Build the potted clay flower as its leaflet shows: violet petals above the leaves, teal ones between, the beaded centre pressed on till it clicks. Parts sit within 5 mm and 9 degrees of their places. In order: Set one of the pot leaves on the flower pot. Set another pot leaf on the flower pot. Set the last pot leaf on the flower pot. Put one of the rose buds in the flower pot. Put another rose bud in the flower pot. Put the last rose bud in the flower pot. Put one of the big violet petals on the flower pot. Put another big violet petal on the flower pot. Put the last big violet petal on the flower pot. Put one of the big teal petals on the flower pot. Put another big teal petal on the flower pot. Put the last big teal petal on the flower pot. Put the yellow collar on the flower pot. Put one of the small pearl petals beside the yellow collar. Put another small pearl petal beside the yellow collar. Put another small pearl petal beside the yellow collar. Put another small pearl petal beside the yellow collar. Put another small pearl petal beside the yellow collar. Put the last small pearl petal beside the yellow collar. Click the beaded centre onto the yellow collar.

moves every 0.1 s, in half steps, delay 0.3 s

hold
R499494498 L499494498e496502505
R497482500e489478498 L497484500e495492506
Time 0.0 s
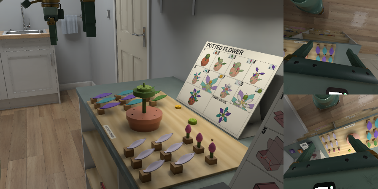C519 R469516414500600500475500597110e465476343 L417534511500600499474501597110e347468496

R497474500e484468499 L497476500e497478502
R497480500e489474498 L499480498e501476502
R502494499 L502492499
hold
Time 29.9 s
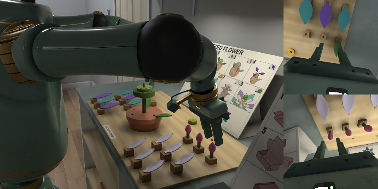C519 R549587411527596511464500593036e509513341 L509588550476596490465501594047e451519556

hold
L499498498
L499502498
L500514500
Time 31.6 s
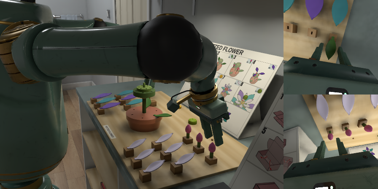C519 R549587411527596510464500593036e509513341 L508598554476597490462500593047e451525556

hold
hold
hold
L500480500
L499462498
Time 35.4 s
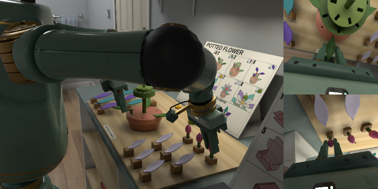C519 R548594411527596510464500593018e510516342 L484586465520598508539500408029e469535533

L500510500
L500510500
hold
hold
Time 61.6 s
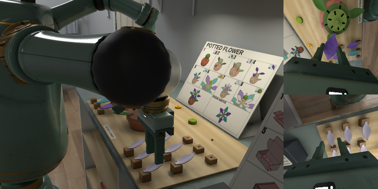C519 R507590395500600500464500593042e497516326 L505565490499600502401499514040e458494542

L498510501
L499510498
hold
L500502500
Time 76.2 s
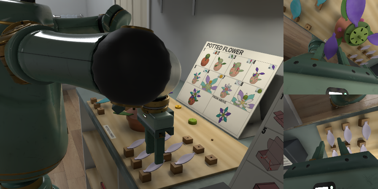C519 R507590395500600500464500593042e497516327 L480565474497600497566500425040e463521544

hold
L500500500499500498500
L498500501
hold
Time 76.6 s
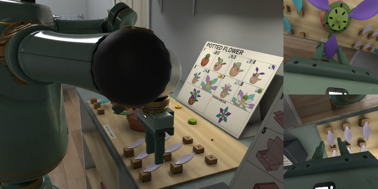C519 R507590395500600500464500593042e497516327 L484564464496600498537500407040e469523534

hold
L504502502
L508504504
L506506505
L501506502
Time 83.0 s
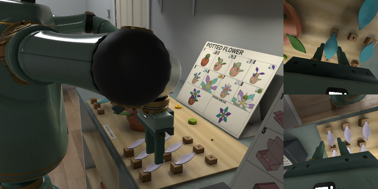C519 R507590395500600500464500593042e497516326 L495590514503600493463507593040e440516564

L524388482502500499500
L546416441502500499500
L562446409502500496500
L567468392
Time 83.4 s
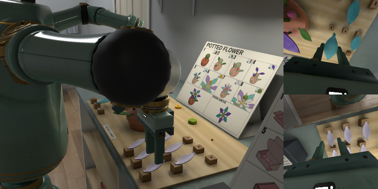C519 R507590395500600500464500593042e497516326 L496569517504600494463507593040e437504563

L567476390502500496500
L569488388
L565502394499500496500
L545528424499500496500
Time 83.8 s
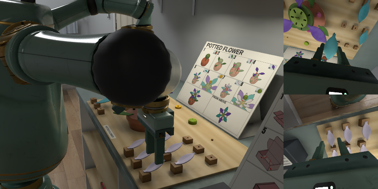C519 R507590395500600500464500593042e497516327 L506559501505600495463506593040e450498553

L525546456
L511536484
hold
hold
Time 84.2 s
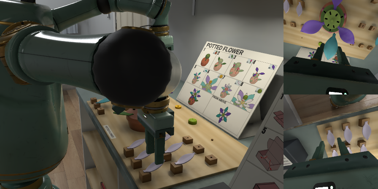C519 R507590395500600500464500593042e497516327 L519561480506600496463506593040e466499533

hold
L494504499498500501500
L490506497497500502500
L492506499497500502500
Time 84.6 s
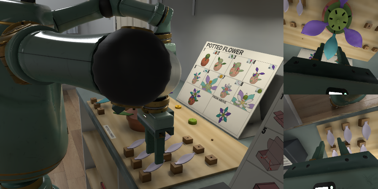C519 R507590395500600500464500593042e497516326 L520564478507600496463506593040e466500533

L496506498
L500508500
L500508500
L500508500
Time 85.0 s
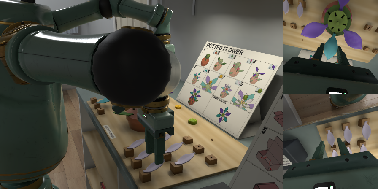C519 R507590395500600500464500593042e497516326 L519565478506600494463508593040e466501534

L498508501
hold
L497502500
L499500498
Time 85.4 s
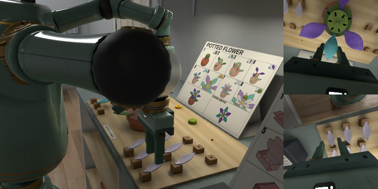C519 R507590395500600500464500593042e497516326 L519567478506600494463508593040e467502534

hold
L500500500
L500506500
L498510501502500499500
L497510500
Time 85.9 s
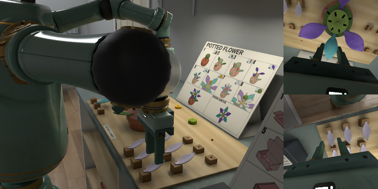C519 R507590395500600500464500593042e497516326 L519568478506600494463508593040e467502534

L499504498500500500511
L499502498500500500500
hold
hold
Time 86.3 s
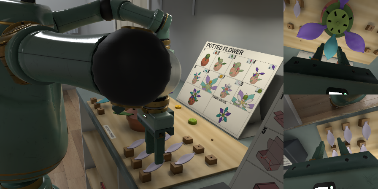C519 R507590395500600500464500593042e497516326 L519569478506600495463507593040e467503534

L500494500
L498480501
L495464504500500500505
L476456515
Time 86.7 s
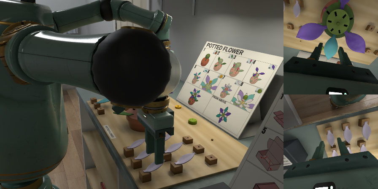C519 R507590395500600500464500593042e497516326 L519570478506600495463507593051e467503534

L454456532
L428472551501500502500
L409490566
L400502573501500504500
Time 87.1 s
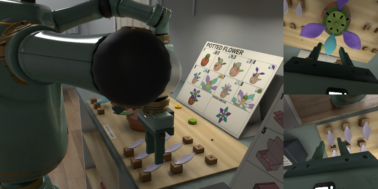C519 R507590395500600500464500593042e497516326 L517564479506600495463507593056e465499535

L397506572502500506500
L397508572504500505500
L398508571504500505500
L400510573504500505500
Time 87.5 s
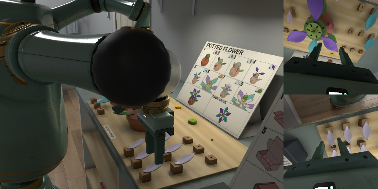C519 R507590395500600500464500593042e497516326 L498560494506600496463506593056e447496554

L400518573505500506500
L406542565
L424568555502500506500
L448594537502500506500
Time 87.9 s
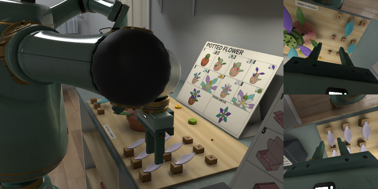C519 R507590395500600500464500593042e497516326 L477562509504600498463503593056e426499567

L472606519
L489594506
L496570501
L498538501
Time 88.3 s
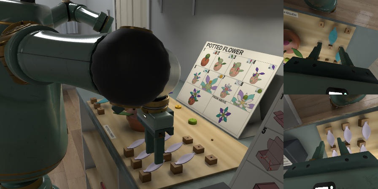C519 R507590395500600500464500593042e497516326 L464575518501600499463501593056e416508572

hold
L500500500
hold
L499502498
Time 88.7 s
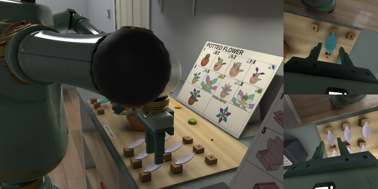C519 R507590395500600500464500593042e497516326 L463591519500600500463500593056e417516573

L499514498
L500528500
L500534500
L498532501
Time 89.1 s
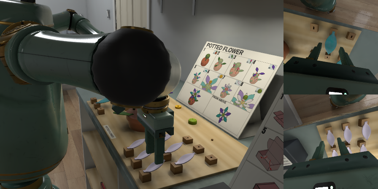C519 R507590395500600500464500593042e497516326 L463591519500600500463501593056e418516573

L497520500
hold
hold
L500498500500500500476
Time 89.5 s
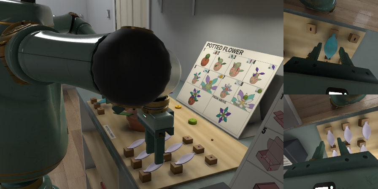C519 R507590395500600500464500593042e497516326 L463598519500600500463500593056e419520573

hold
hold
hold
hold
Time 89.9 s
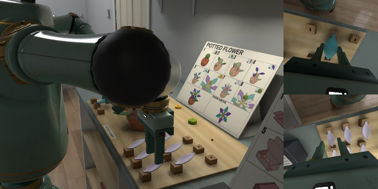C519 R507590395500600500464500593042e497516326 L462598519500600500463500593040e419520573

hold
L500480500
L500462500
L500448497
L502442493501508502500
L515426474503530500500
L529414448502554499500
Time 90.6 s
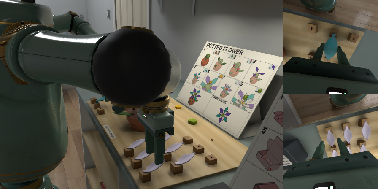C519 R507590395500600500464500593042e497516326 L463593519500600500463501593040e418517573

L544420419502576499500
L554440402500592500500
L559454396500602500500
L558460394499606498500
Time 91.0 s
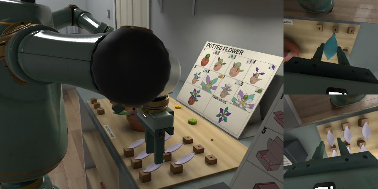C519 R507590395500600500464500593042e497516327 L467577512501600501490500599040e428507568

L557462392498608497500
L558462391496608498500e590514423
L560462393497606500500e585522416
L560464390497602500500
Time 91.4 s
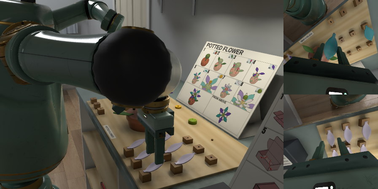C519 R507590395500600500464500593042e497516327 L479567490502600500560499580040e451503554

L562472386497592500500
L558486391498578497500
L542516419498552497500
L525540454499526498500
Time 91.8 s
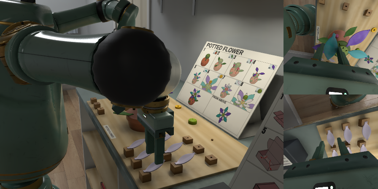C519 R507590395500600500464500593042e497516327 L491559467500600496598501518040e467506534

L511534482
hold
L500502500499500498500
hold
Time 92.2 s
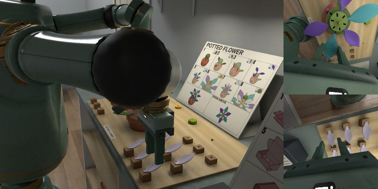C519 R507590395500600500464500593042e497516326 L499563453499600496599501485040e474513523

hold
L500502507
L501504512502498499500
L502506509
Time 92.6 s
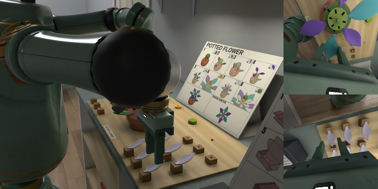C519 R507590395500600500464500593042e497516326 L499564452499600495599500485040e474513523

L500506503
L499506498
L499506498
L500508500
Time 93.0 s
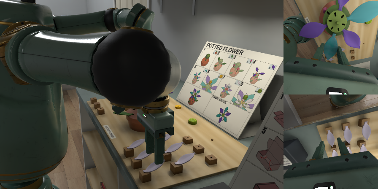C519 R507590395500600500464500593042e497516326 L500565454500600496599499486040e474514524

L498510501
hold
L499502498
hold
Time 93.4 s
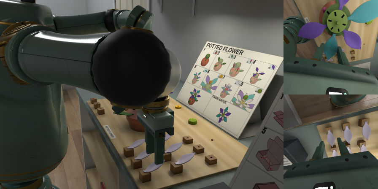C519 R507590395500600500464500593042e497516326 L500567454500600496599500486040e474515524

hold
L500506500497500500500
L498510501
L498510501
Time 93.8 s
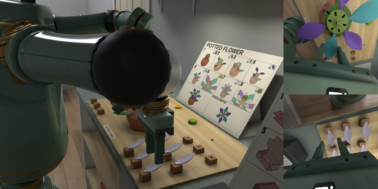C519 R507590395500600500464500593042e497516326 L500567454500600496599499486040e474516524

L500504500500500500511
hold
hold
L497500500
